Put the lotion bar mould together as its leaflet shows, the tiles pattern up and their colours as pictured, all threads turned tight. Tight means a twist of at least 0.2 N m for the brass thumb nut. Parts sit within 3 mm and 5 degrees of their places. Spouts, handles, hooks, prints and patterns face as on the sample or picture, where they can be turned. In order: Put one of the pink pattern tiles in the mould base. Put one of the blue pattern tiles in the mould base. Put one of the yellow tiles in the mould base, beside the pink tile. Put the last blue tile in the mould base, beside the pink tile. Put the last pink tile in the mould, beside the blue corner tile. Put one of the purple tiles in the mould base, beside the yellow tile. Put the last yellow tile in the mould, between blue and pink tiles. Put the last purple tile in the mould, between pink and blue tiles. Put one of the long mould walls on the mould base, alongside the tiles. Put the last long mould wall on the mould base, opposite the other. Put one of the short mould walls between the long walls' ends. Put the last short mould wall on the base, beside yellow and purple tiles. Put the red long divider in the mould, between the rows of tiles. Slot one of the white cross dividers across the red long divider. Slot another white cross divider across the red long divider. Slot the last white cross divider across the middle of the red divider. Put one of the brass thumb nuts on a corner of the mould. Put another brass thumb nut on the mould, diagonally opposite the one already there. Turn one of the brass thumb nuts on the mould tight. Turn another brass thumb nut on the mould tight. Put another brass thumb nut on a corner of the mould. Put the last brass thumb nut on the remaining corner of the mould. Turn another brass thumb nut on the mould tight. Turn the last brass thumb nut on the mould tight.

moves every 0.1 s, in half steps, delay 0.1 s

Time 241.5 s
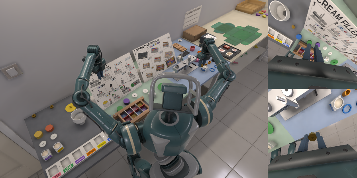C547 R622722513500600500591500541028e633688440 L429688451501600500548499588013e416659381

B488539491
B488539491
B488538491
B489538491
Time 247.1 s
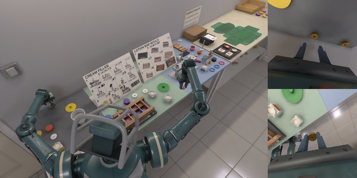C547 R575722456500600500596500529028e579688384 L316748451470588537423500437041e345693356

hold
hold
hold
L500504500500502500500
L500510498500506500500
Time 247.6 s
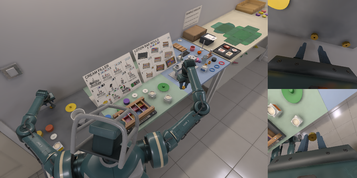C547 R575722456500600500596500529028e579688384 L316748450470588537422500437041e344693356

L500520498500508500500
L500526498500510500500
L502532498500508500500
L502532498500506500500
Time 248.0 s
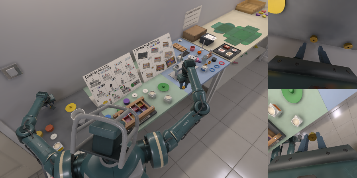C547 R575722456500600500596500529028e579688384 L316753450472588539418500442041e343695355

L500530498
L498522500
L500516500
L500508502
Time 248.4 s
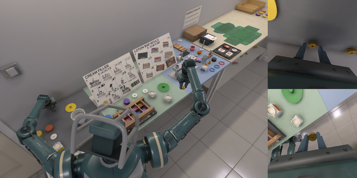C547 R575722456500600500596500529028e579688384 L316759450473588539417500444041e343698355

hold
hold
L502500500
hold
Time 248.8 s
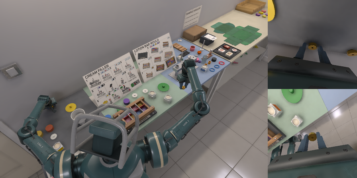C547 R575722456500600500596500529028e579688384 L316760450473588539417500444041e344698355

L500500498500500500491
hold
hold
L500500502500500500491
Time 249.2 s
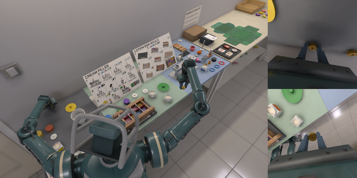C547 R575722456500600500596500529028e579688384 L316760450473588539417500444032e343698355

hold
L500500500
hold
L500500500500500500491
hold
L500500500
hold
R498500500500498500500 L500498500
R492502500500490500500 L500490500
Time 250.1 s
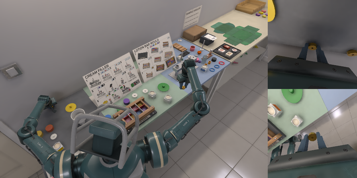C547 R575722456500600500595500530028e579688384 L316760450473588539417500444028e344698355

R484502500500480500500 L500476500
R469506501500464500500 L503452497
R455510500500446500500 L508430492e494460485
R445512500500432500500 L511414487
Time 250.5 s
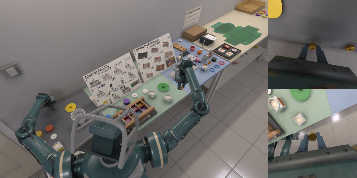C547 R569724456500600500584500555028e579689384 L317750449473588539417500444028e343693354

R439512502500424500500 L517408486
R434512501500420500500 L529414485500502500500
R434514501500418500500 L544428486500504500500
R434512501500420502500 L563452488500506500500
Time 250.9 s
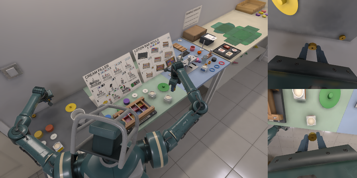C547 R555727456501600500538499593028e577690386 L324732446474588540416500445028e341685349

R433512501498420502500e485494516 L584472491500510500500
R435514503500420500500 L597490492498512500500
R435512503500420500500 L603498493500514500500
R436514500500420500500 L603500493500514500500
